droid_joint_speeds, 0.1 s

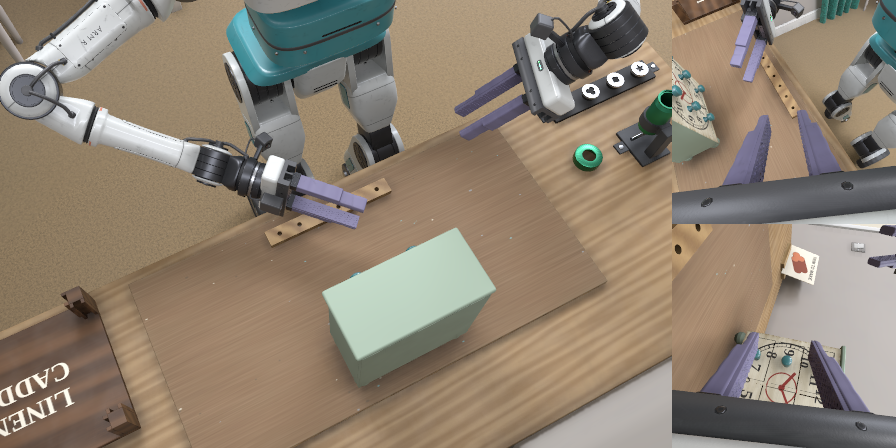R joints 61 75 -101 124 -93 -19 -115, 465 -136 144, 66 73 -16, 10 13 99, 64. L joints 81 40 -62 89 -61 90 -57, 448 74 264, -23 -63 -74, -94 34 0, 35. Torso joints 356. Base. Camera 888 -368 1147, -38 18 -91, 44 90 -1

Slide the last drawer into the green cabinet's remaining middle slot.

[-0.01, 0.01, 0.01, 0.03, 0.06, 0.00, -0.07, 0.50, 0.00, 0.01, 0.00, 0.01, 0.00, 0.00, 0.00, 0.73, 0.001, 0.000, 0.000, 0.00]
